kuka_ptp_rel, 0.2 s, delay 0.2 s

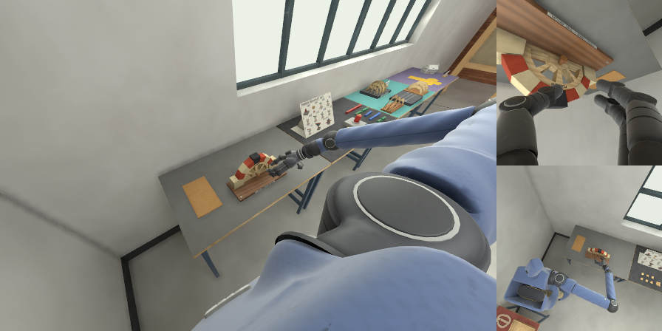R joints 79 102 -115 113 -15 14 -22, 540 -601 171, 58 47 -67, -54 83 12, 57, tips 0 -41 177, 15 39 178, -15 39 178. Torso joints 897. Base. Head -40 45. Camera 114 -64 876, 54 -45 -71, -64 -76 0

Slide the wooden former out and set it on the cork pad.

PTP_REL {A1 -3.72, A2 -1.93, A3 -3.85, A4 0.85, A5 11.81, A6 -5.58, A7 3.81}
GRIP(58.1)
SET_torso({t1 -1.4})
